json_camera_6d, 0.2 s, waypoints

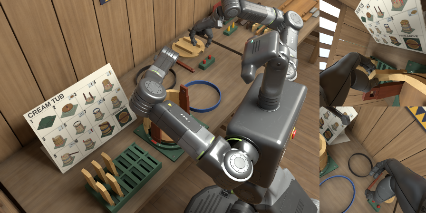R 184 -282 1376, 4 67 74, -92 -26 28, 40, tips 15 20 124, 24 74 126, 6 74 125, -10 40 66, -22 39 59. L -54 0 1269, 9 91 40, 95 -20 22, 10, tips 15 -35 124, 24 -60 125, 7 -59 125, -10 -43 56, -22 -42 51. Base. Camera 1146, -4 -67 -74
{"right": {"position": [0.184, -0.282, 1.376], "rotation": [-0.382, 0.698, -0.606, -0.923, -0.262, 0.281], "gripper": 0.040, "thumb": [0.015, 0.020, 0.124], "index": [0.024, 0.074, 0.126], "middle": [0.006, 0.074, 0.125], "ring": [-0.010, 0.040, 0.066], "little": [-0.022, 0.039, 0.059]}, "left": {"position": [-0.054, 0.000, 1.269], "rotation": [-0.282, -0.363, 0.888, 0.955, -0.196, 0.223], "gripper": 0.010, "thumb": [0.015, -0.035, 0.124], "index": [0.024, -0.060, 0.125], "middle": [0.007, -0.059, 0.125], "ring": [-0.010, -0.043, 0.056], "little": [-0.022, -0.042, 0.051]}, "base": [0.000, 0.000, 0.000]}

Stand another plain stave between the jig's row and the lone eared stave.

{"right": {"position": [0.184, -0.282, 1.376], "rotation": [-0.382, 0.698, -0.606, -0.923, -0.262, 0.281], "gripper": 0.040, "thumb": [0.015, 0.019, 0.124], "index": [0.024, 0.074, 0.125], "middle": [0.006, 0.074, 0.125], "ring": [-0.010, 0.040, 0.066], "little": [-0.021, 0.039, 0.059]}, "left": {"position": [-0.043, 0.002, 1.276], "rotation": [-0.278, -0.360, 0.891, 0.955, -0.201, 0.217], "gripper": 0.000, "thumb": [0.015, -0.047, 0.120], "index": [0.023, -0.054, 0.123], "middle": [0.006, -0.053, 0.122], "ring": [-0.010, -0.043, 0.056], "little": [-0.021, -0.041, 0.051]}, "base": [0.000, 0.000, 0.000]}
